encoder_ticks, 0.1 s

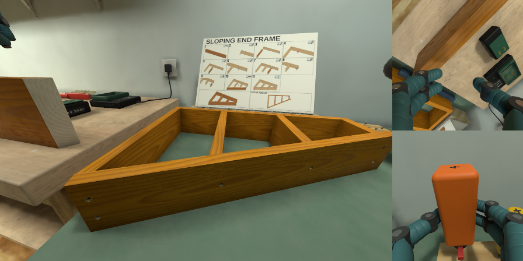R joints 97 66 -124 51 -125 87 32, 499 -738 196, -23 -95 -20, -97 24 0, 35, tips 0 -26 144, 12 27 146, -12 27 146. L joints 130 98 -100 113 -81 76 70, 481 353 291, 35 1 -94, 81 49 31, 44, tips 0 31 145, 12 -30 147, -12 -30 147. Torso joints 455. Base. Head 0 25. Camera 199 0 232, 91 0 -42, 0 -100 0
3156,2801,634,2629,628,3040,2412,35,0,-26,144,12,27,146,-12,27,146,3522,3158,905,3336,1127,2910,2848,44,0,31,145,12,-30,147,-12,-30,147,455,0,0,2048,2048,2331

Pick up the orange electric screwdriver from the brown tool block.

3195,2825,632,2658,617,3059,2392,20,0,8,128,12,-2,136,-12,-1,136,3521,3158,905,3336,1127,2910,2848,43,0,31,145,12,-30,146,-12,-30,147,455,0,0,2048,2048,2331
